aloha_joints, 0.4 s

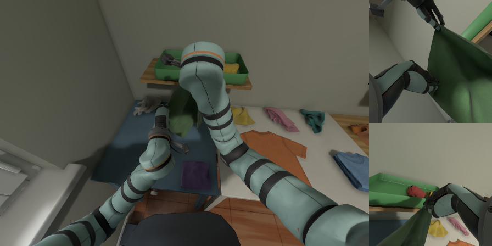R joints 64 0 -18 116 40 -159 128, 535 -72 1149, 58 15 -80, 67 -64 37, 0, tips 14 40 101, 20 45 105, 4 44 104. L joints 26 7 -40 129 -25 -82 68, 487 46 1029, 83 -1 -56, -56 -5 -82, 0, tips 12 -34 105, 19 -40 105, 3 -39 105. Torso joints 233. Base. Head -3 41. Camera 148 -4 1354, 65 -4 -76, -5 -100 1
[0.453, 0.120, -0.691, 2.247, -0.440, -1.431, 1.195, 0.00, 0.012, -0.034, 0.105, 0.019, -0.040, 0.105, 0.003, -0.039, 0.105, 1.123, 0.009, -0.305, 2.031, 0.693, -2.776, 2.241, 0.00, 0.014, 0.040, 0.101, 0.020, 0.045, 0.105, 0.004, 0.044, 0.104, 0.233, 0.000, 0.000, 0.000, -0.049, 0.719]

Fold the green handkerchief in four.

[0.455, 0.122, -0.686, 2.254, -0.422, -1.437, 1.194, 0.00, 0.015, -0.055, 0.095, 0.016, -0.027, 0.099, 0.004, -0.033, 0.102, 1.119, 0.010, -0.306, 2.037, 0.697, -2.776, 2.235, 0.00, 0.015, 0.052, 0.096, 0.017, 0.033, 0.099, 0.004, 0.041, 0.102, 0.232, 0.000, 0.000, 0.000, -0.049, 0.719]
